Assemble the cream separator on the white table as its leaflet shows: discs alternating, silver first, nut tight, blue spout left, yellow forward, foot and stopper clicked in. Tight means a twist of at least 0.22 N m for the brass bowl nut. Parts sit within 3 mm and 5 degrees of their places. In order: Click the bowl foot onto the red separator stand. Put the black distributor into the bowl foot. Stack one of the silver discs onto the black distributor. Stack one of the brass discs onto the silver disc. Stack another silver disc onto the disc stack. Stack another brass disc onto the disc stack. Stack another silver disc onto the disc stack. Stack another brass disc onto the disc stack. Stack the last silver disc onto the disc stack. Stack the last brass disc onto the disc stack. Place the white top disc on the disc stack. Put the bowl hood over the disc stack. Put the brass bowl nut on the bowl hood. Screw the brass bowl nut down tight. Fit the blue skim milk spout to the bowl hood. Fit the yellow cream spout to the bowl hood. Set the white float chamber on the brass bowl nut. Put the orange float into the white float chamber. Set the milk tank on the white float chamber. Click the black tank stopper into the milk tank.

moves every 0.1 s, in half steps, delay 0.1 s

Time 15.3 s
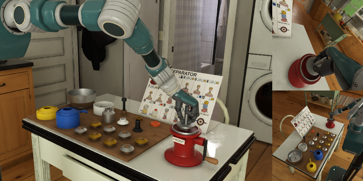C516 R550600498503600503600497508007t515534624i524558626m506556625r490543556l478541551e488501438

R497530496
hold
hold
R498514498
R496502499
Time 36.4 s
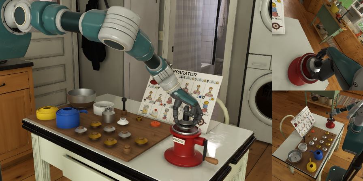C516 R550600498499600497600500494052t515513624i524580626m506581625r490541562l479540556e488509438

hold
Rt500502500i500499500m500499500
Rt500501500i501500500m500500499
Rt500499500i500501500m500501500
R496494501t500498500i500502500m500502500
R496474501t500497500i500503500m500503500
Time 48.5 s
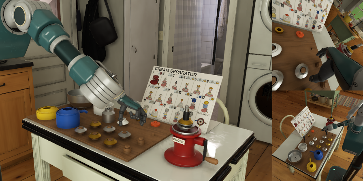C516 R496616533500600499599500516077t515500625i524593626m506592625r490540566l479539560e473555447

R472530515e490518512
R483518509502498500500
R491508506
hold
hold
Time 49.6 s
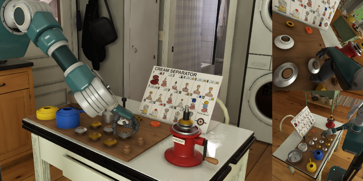C516 R489629538500600500598500520067t515505625i524587626m506587625r490540566l479539560e469561451

R496508499t500503500m500496500
R498502500t500502500
Rt500499500m500499500
Rt500503500i500498500m500498500r500500499l500500499
Rt500504500i500497500r500500497l500500497
hold
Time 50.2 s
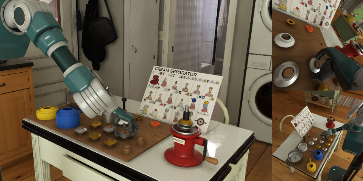C516 R489631538500600500598500520054t515511625i524580626m506580626r490540565l479539559e468562451

Rt501504499i500497499m500498499r500500497
Rm500497499l500501498
Ri500497500r499501498
Rt500504500
hold
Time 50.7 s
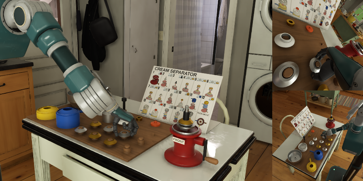C516 R489631538500600500598500520052t515512624i524579625m506579625r490541561l478540556e468562451

hold
Rt500503500m500499500
Ri499499500r500500501
Rt500502500l501499501
Rr500500502
R498496498t500503500i500498500
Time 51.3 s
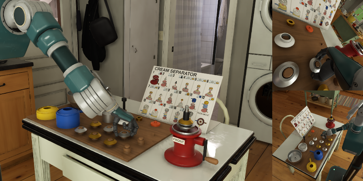C516 R489631538500600500598500520053t515511624i523579626m506579625r490541562l478540556e468562451

R498484498t500505500r501500500
R498470500i500497500m500498500r500500499l500500499
R498460500
R502450498t499504500i500497499
R512432490500502500500t499503500
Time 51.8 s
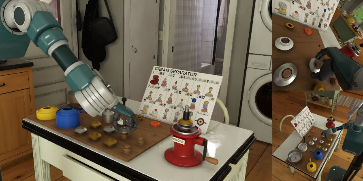C516 R489624538500600500598500520052t515512624i524579626m506579625r490541562l479540556e469561450

R523418483i500498500m500499500e535448479
R536412475500504500500t500503500i500499500l500500501e540434474
R545412469500506500500r500500501e539428470
R549416466500506500500t501503500e536420467
R554420463500508500500
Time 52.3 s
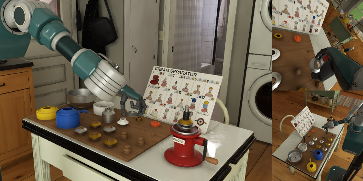C516 R499602531500600501599500516053t514511624i524579625m506579625r490541562l478540556e478547444

R560424460502508500500t501504500i500498500
R560430460502508500500
R549444466500506500500t500505500m500498500r500500499l501500499
R537460479500504500500t500504500e527374501
R534468483502504500500e522360518
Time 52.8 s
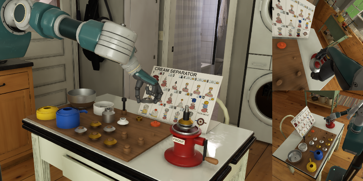C516 R514585521500600501600500509052t515512625i524579626m506579626r490541562l479540556e486519437

R538466476502506498500t500503500e514354522
R556458461500508498500t500502500m500499500r500500501l500500501e498360521
R570456450500510500500e487382517
R579458446502510500500e481412510
R579470446502510500500r500500501l500500501e484446503
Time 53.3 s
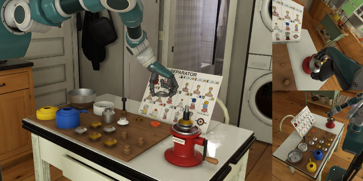C516 R530576511500600502600500502053t515511625i524579626m506579626r490540563l479540557e488483442

R575492447502510500500e492480500
R568510452502508500500m500499499e502508500
R550524464500506498500e508524499
R532528476500506498500t500503500i499498500
R516522487t500505500m500498500r500500499l501500499
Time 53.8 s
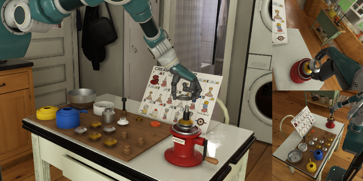C516 R548578499500600503600500495053t515511625i524579626m506579625r490540563l478540557e486478442

R507514493
Ri500497500r500501498l500500498
hold
hold
Rt500503500i500498500
Rl501500501
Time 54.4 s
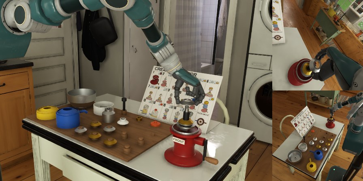C516 R550580498500600503600500494052t515512625i524579626m506579625r490541561l478540555e487482442

Rt501502500m500499500r500499501
hold
Ri500499500r500499502l500500501
R496502499t500502500l500500501
R498512500498500502500t500505499i499498499m500498499
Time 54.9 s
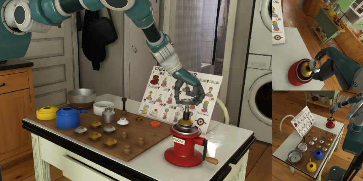C516 R550580498501600503600500494053t515511625i524579626m506579626r490540563l479539556e487482442

R500522498496500503500i499497499r500501499l500500499
R498534498t500506499r500501498
R496540499t499504500
R496542499i500498500
R498540500t500503500
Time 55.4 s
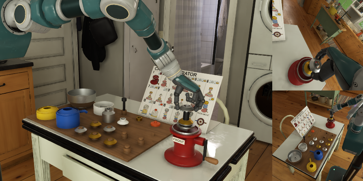C516 R550588498499600502600501494052t515512624i523579625m506579625r490541562l478539556e488490441

R496540501m500499500r500500501
R496536499
R496526499
R498516498t500504500m500498500
R498506500r500500499
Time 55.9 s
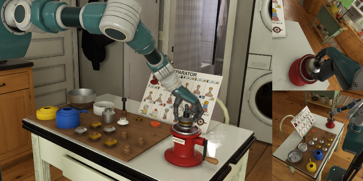C516 R550598498499600502600501494053t515511624i524579625m506579625r490541562l478539556e488503439

hold
Rt500503500m500499500
Rr500500501l501500501
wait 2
Rt500502500i500499500
Rt500501500m500499500
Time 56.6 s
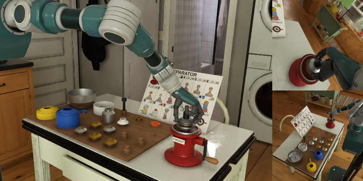C516 R550599498499600502600501494053t515511624i524579625m506579625r490541563l479539557e488505438

Rt500499500i500501500m500501500r500500499
R498494498t500498500i500502500m500502500
R496472499t500498500i500503500m500503500
R494446501t500497500i500503500m500503500
R491422504t500494500i500507500m500507500r500500501l500500501
R481406508t500491500i500511500m500511500r500500502l500500502
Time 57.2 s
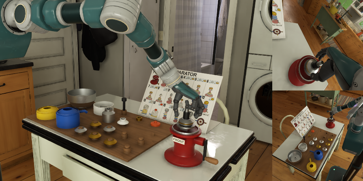C516 R550591498500600502600501494059t514508624i524582625m506582625r490541562l479539557e489497440

R461410511498498500500t501494500e486394521
R442426515498496500500r499500502l500500502
R420462519500494502500
R407498524500494502500r500499501
R403528524498494500500r500499501
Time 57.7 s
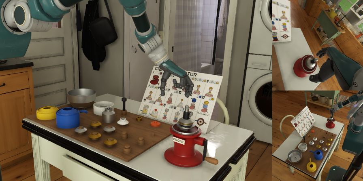C516 R535574502499600501600501497076t515501624i524592625m506593625r490541565l479539559e484473443

R405546524498494500500
R407558526500494500500
R411564525500494500500
R415568522498494500500
R417572522498494500500
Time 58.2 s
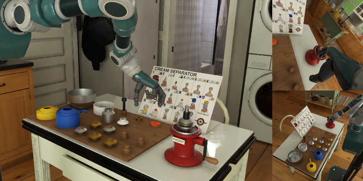C516 R511587509500600501600500503076t515501624i524592625m506593625r490540566l479539559e488488440

R418576520500494500500
R420576519500496500500
R423578521500496500500
R424578520500494500500
R428578518
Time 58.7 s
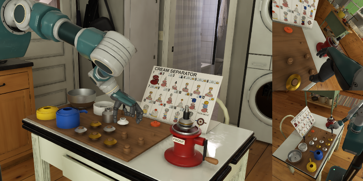C516 R489608515500600501600500507076t515501624i524592625m506593625r490540566l479539559e484526437

R434574517498496500500
R446562514
R459546510500498498500
R472530505
R482520503500498500500
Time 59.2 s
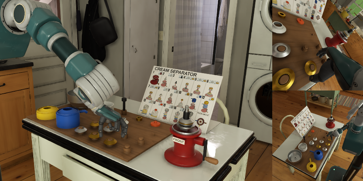C516 R476623519500600500599500510076t515501624i524592625m506593625r490540566l479539559e473549440

hold
hold
hold
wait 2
R498512500t500506500i500494500m500495500
R498524500t500511500i500489500m500489500
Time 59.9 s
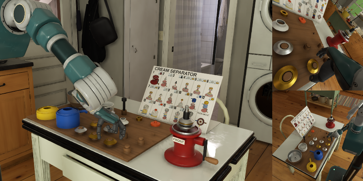C516 R474626519500600500599500511076t515501624i524592625m506593625r490540566l479539559e471551440

R498524500t500512500i500489500m500488500
R498518500t500504500i500499500m500498500
Ri500499500m500499500
Rt500499500i500499500m500499500
Rt500504500i500496500m500496500r500500499l500500499
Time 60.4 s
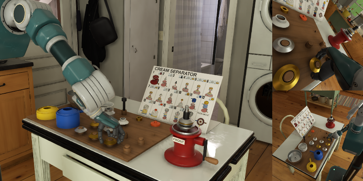C516 R474631519500600500599500511058t515511624i524584625m506584625r490540566l479539559e469554441

Rt500502500i500498500m500498500r500500501l500499500
Rt500502500m500499500r500501500
Rt500504500i500498500m500498500r500501498l501500499
Rr500500497l501501498
Ri500497500r500500497l501500497
Rt500504500m500497500r500500497l500500498
Rm500497499l500501498
Rr500501498
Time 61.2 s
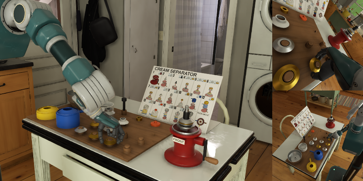C516 R474631519500600500599500511053t515512625i524580626m506580626r490541562l479539556e469554441

hold
hold
R498486500
R498470500
R502458498
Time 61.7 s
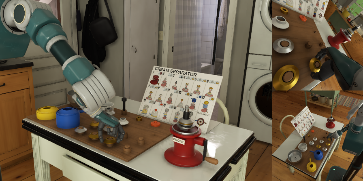C516 R474630519500600500599500511053t515512625i524580626m506580625r490541561l479540555e470553441

R511450496
R529434492500502500500e539442489
R546422487500504500500e549418489
R558418485500504500500
R562418484500504500500
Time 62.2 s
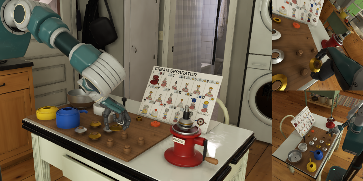C516 R482612517500600500600500509053t515512625i524580626m506580625r490541561l479540555e478541438

R566420481500504500500
R570422481502506500500
R572424482
R574426482500504500500
R577428479500506500500
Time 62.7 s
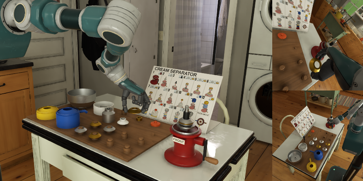C516 R502592511500600501600500505053t515512625i524580626m506580625r490541561l479540555e488506438

R581432477500506500500
R583438476500506500500
R585444476500506500500
R591454475502506498500
R592466472502506498500e491470508
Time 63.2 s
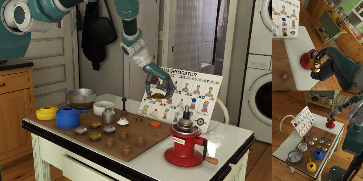C516 R525576505499600500600501499053t515512625i524580626m506580625r490541561l479540555e485474443

R591486473500506500500
R583506476500506500500
R562524482
R540532486500502498500
R521526492500502498500
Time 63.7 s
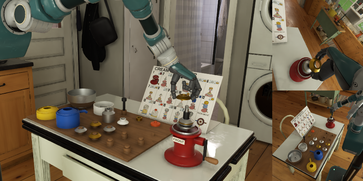C516 R547577499499600501600501495053t515512625i524580626m506580625r490541561l479540555e486475444

R507516497
R500508498
hold
hold
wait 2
R498516498502500500500
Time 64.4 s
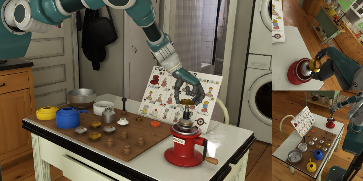C516 R550580498500600501600501494053t515512625i524580626m506580625r490541561l479540555e488481443

R499534496
R499544496502500502500
R498546498
R496546499
R496544499
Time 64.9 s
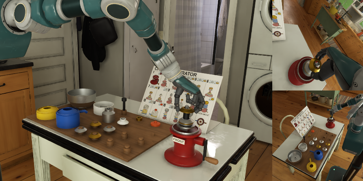C516 R550589498499600502600502494053t515512625i524580626m506580625r490541561l479540555e489491441

R496534499t501505499m500499500
R496522501
R498510498
hold
hold
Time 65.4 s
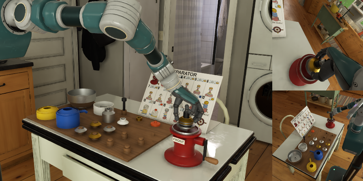C516 R550598498499600502600501494053t516512624i524580626m506580625r490541561l479540555e489502439

R496498501t500504500i499498500
Rt500503500
Rr500500501
hold
Rt500505500m500498500
hold
Rr500500499
R498498498
Rt499504500
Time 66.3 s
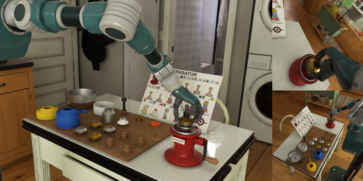C516 R550598498499600502600501494053t516513624i523580626m506581626r490541561l479540555e488502439

Rt499503500i500498500
Rt500501500i500499500m500499500
Rt501499500i500501500m500501500
Rt501499500i500502500m500502500
R496490499t500498500i500503500m500503500
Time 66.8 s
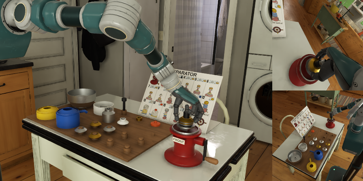C516 R550598498499600502600501494054t516511624i523581626m506581626r490541561l479540555e488502439

R496466499t500497500i500503500m500503500
R494440503t500493500i500507500m500507500r500500502l500500501e499442506
R487418508t500491500i500509500m500510500l500500502
R476410515500498500500t499492500i500508500
R458420526498492500500t499496500r500500502l500500502
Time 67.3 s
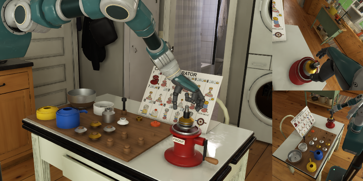C516 R549584499499600502600501494071t516504624i523590626m506590626r490541563l478540557e488489440

R440444538500488500500r500500502
R424480549500486500500
R415510555498486500500r500500502l500499501e508522500
R415534557498484500500r500499501e516554497
R417548556500484500500r500499501
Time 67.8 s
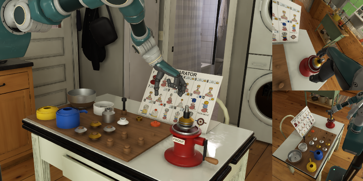C516 R531576511500600501600500506077t515501624i523593626m506593626r490541565l478540559e486480442

R419554554500484500500l501500501
R420558550498486500500
R423562547498486500500e475688488
R424564549500486500500
R425564553500486500500
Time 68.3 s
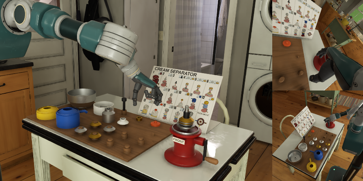C516 R512590524499600500598500519077t515501624i523593626m506593626r490540566l479539560e486520438

R424566551500486500500
R428568548500486500500
R427568546500488500500
R427568546500488500500
R427566546500486500500
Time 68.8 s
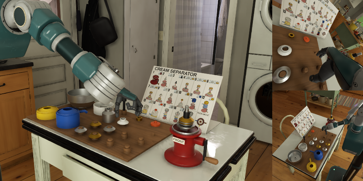C516 R490609539499600500595500532077t515501624i523593626m506593626r490540566l479539560e477550447

R429562546500486500500e469556538
R435556543500488500500e473548538
R446542537500490498500e475538531
R458530526500492500500
R473518517
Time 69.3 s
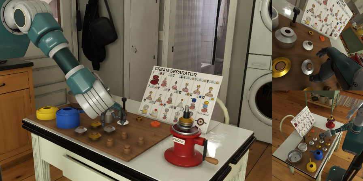C516 R473624551500600500590500543077t515501624i523593626m506593626r490540566l479539560e468565457

R483508509502498500500
R491502504
hold
hold
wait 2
R498512498t500504500i500498500m500496500
